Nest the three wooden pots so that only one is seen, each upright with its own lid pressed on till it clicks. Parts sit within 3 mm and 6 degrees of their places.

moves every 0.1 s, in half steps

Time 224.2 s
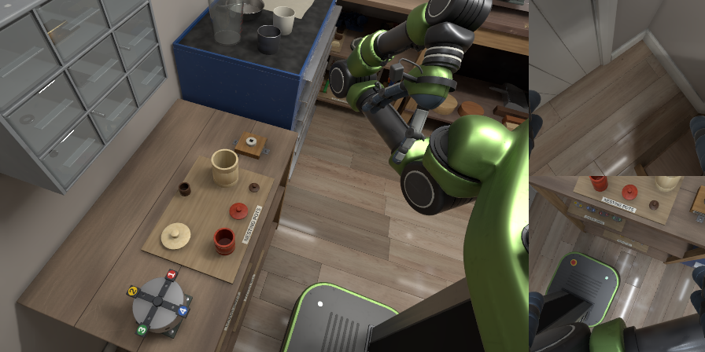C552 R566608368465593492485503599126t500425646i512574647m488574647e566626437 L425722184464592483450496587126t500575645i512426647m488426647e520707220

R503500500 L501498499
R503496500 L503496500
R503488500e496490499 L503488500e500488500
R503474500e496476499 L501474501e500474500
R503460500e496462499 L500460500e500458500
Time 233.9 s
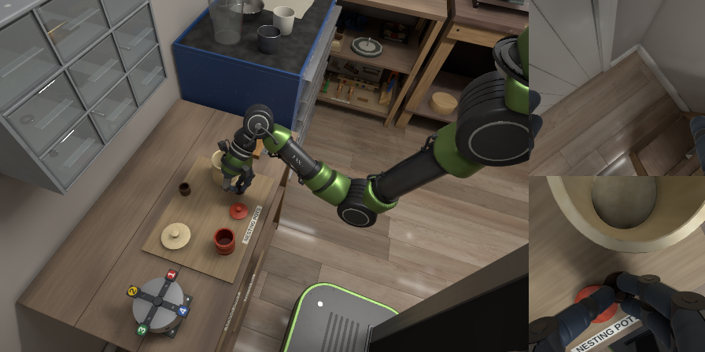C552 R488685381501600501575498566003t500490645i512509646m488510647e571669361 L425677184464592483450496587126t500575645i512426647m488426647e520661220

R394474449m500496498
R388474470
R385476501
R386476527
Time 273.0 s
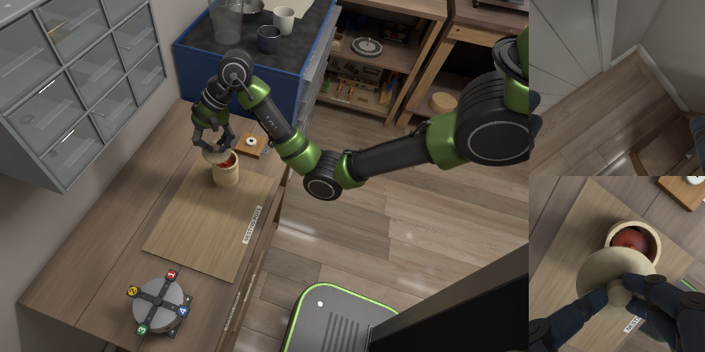C552 R474654395503600501593496536012t500485645i512513646m488514647e547655372 L425677184464592483450496587126t500575645i512426647m488426647e520661220

R532512553500512500500
R519520526
hold
hold
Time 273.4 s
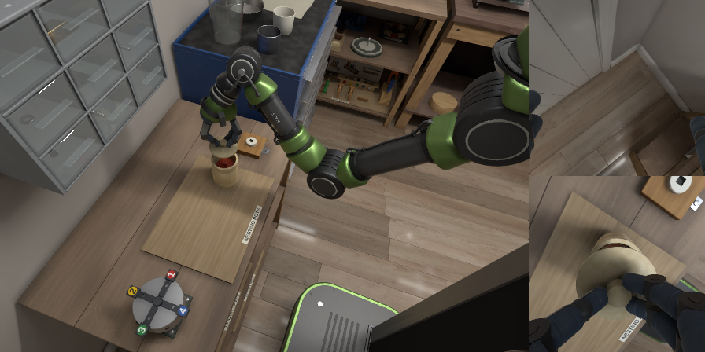C552 R477656400503600501595496532012t500484645i512513646m488514647e550656374 L425677184464592483450496587126t500575645i512426647m488426647e520661220

hold
R503516500
R504536501
R504552501
R504554501
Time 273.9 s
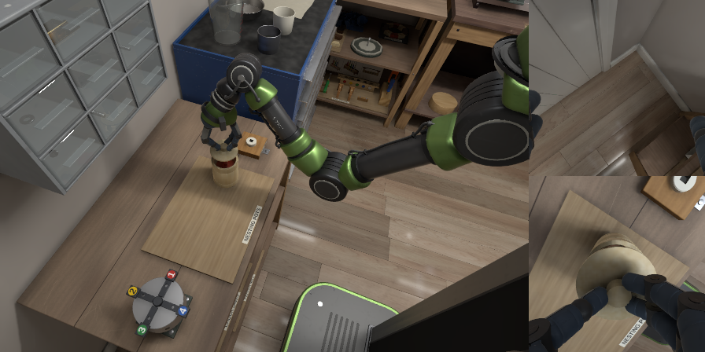C552 R477662400504600501595496532012t500484645i512513646m488514647e553658373 L425677184464592483450496587126t500575645i512426647m488426647e520661220

R503542500
R503530500
R503520500
R501514501
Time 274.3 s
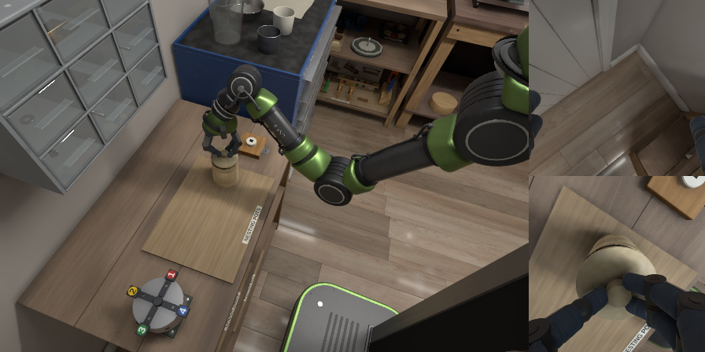C552 R477668400504600501595496532012t500484645i512513646m488514647e556660372 L425677184464592483450496587126t500575645i512426647m488426647e520661220

R501514501
R503516500
R504518501
R504520501t500512496
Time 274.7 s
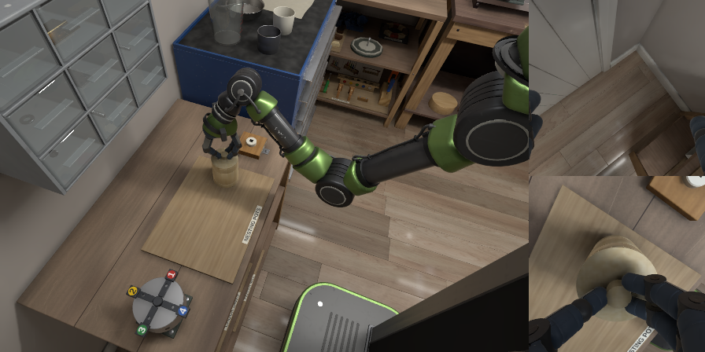C552 R477670400503600501595497532012t500484645i512513646m488513646e556661371 L425677184464592483450496587126t500575645i512426647m488426647e520661220

Rt500513495i500491496m500489496
Rt500515494i500490496m500488496
R504516501t500516494i500489496
Rt500515494
Rm500487495
R504514501
R504506501
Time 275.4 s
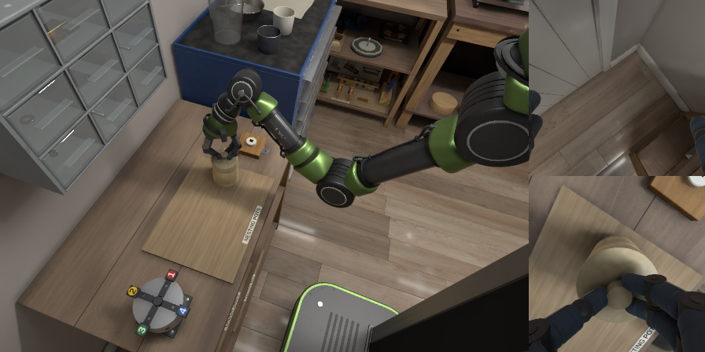C552 R477670400503600501595497532011t500485644i512513645m488513646e557661371 L425677184464592484450496587126t500575645i512426647m488426647e520661220

R504496501
R504490501
R504484501
Rt500513495i500490496m500489496
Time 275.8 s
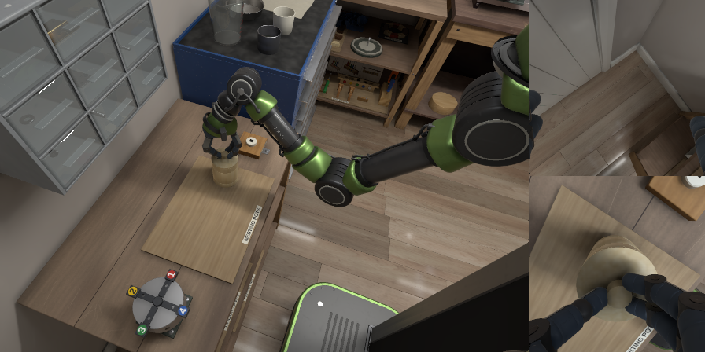C552 R477669400504600501595496532011t500485644i512513646m488514646e556660371 L425677184464592483450496587126t500575645i512426647m488426647e520661220

R503488500t500511497i500491497m500490497
Rt500510497i500492497m500491497
Rt500511496m500490496
Rt500513495i500490496m500488496
Rt500515494i500488495m500487495
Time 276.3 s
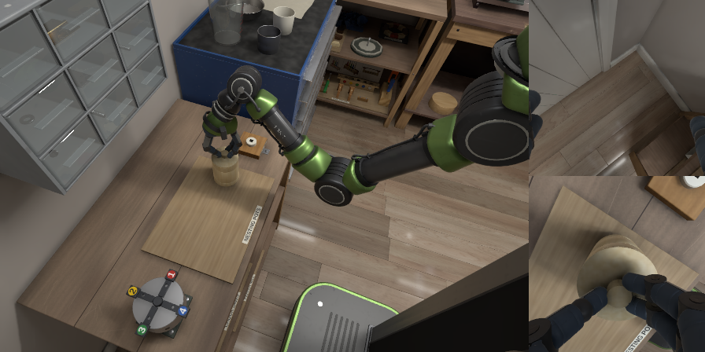C552 R477668400504600501595496532012t500485645i512513646m488514647e556660372 L425677184464592483450496587126t500575645i512426647m488426647e520661220

R503498500m500486495
R503500500m500486494
R503504500
R503506500
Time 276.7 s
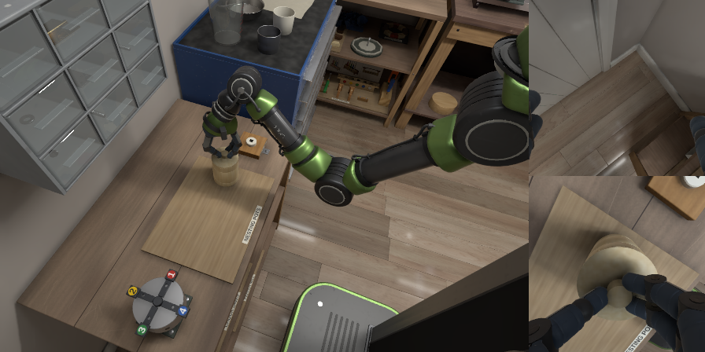C552 R477669400503600501595496532011t500485645i512513646m488514647e556660372 L425677184464592483450496587126t500575645i512426647m488426647e520661220

R503506500
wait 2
Rt500512495i500490496m500488495
Rt500510496i500492497m500490496
hold
Rt500508497i500494497m500493497
Rt500503499i500498499m500497499
Rt500499500i500501500m500501500
Rt500498500i500502500m500502500
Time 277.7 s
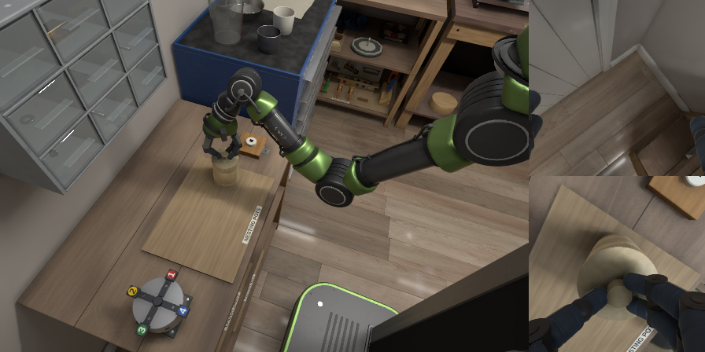C552 R477670400503600501595496532014t500484645i512515646m488515647e556661371 L425677184464592483450496587126t500575645i512426647m488426647e520661220

Rt500497500i500503500m500503500
Rt500496500i500504500m500504500
Rt500488500i500513500m500513499
Rt500485501i500520500m500516500
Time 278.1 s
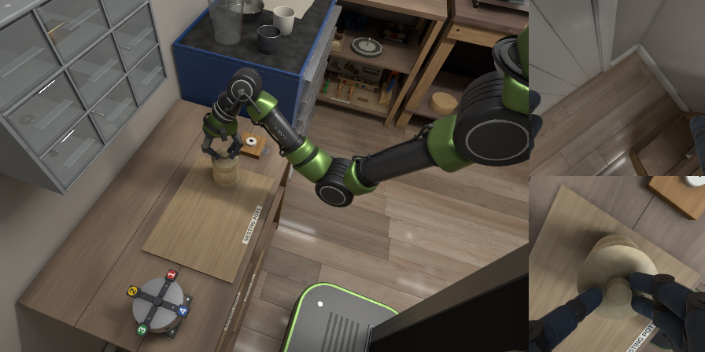C552 R477670400503600501595496532029t500476645i512522646m488522647e556661371 L425677184464592483450496587126t500575645i512426647m488426647e520661220

R501500501t500487500i500515500
Ri500508500
Ri500501500
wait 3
R503498500
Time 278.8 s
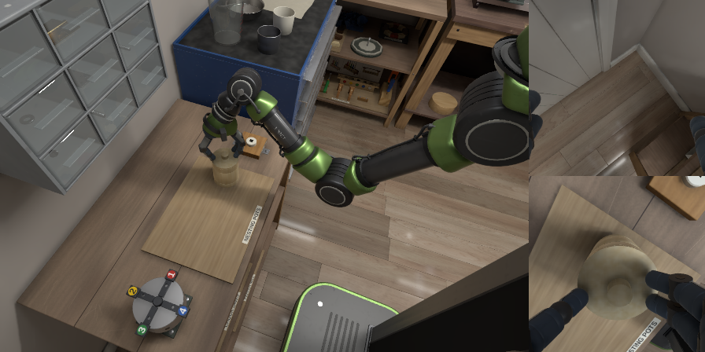C552 R477670400504600501595496532050t500466645i512533646m488533647e556660371 L425677184464592483450496587126t500575645i512426647m488426647e520661220

R503488500
R504474501
R510454498507496504500
R521438492516492510500
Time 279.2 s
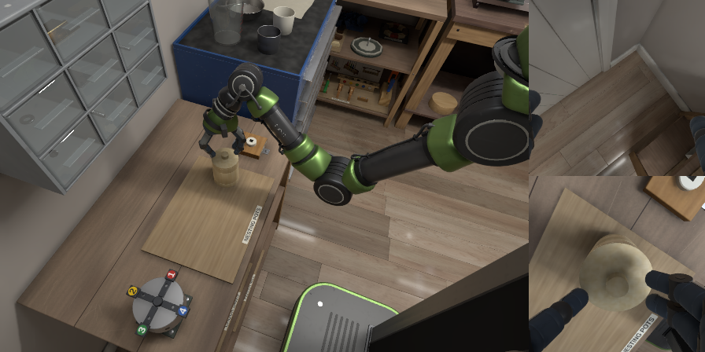C552 R478665400502600503594497533050t500466645i512533646m488533647e555660372 L425677184464592483450496587126t500575645i512426647m488426647e520661220

R539432482526486514500
R559434473530484518500
R573442467533482518500
R577452466533482518500
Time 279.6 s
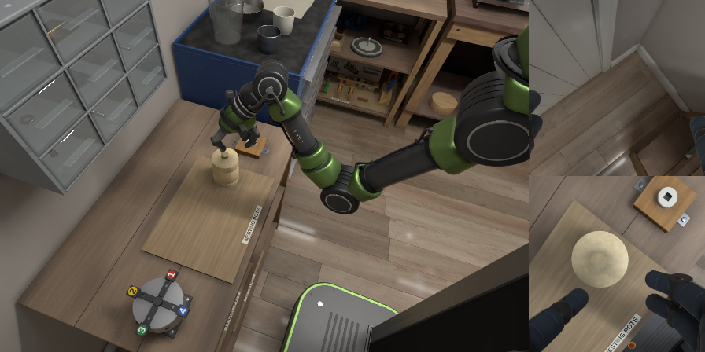C552 R486655396492598519591500541050t500466645i512533646m488533647e560663368 L425677184464592483450496587126t500575645i512426647m488426647e520661220

R567470473530484515500
R553488479523488511500
R532498489513492507500
hold
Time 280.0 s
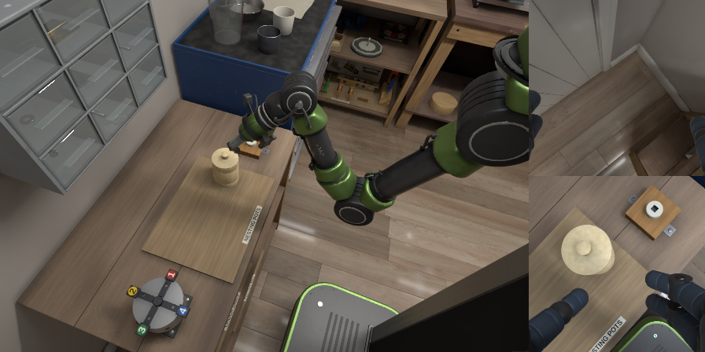C552 R495651392482593532588500548050t500466645i512533646m488533647e569668362 L425677184464592483450496587126t500575645i512426647m488426647e520661220

R506500500
hold
hold
hold
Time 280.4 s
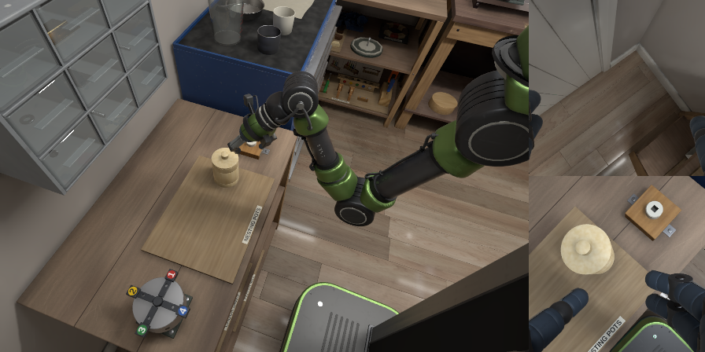C552 R496651392482593533587500549050t500466645i512533646m488533647e569668362 L425677184464592483450496587126t500575645i512426647m488426647e520661220

hold
hold
hold
hold
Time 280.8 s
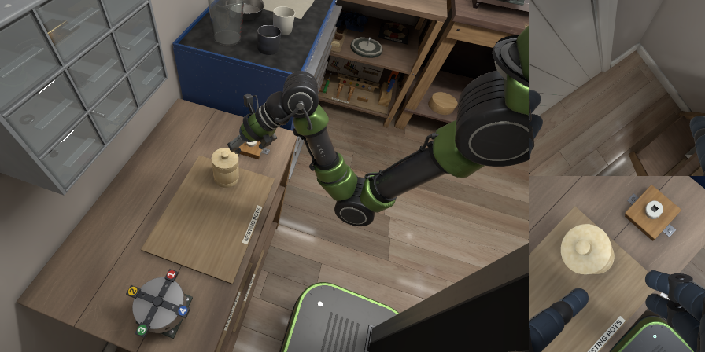C552 R496651392482593533587500549050t500466645i512533646m488533647e569668362 L425677184464592483450496587126t500575645i512426647m488426647e520661220

done
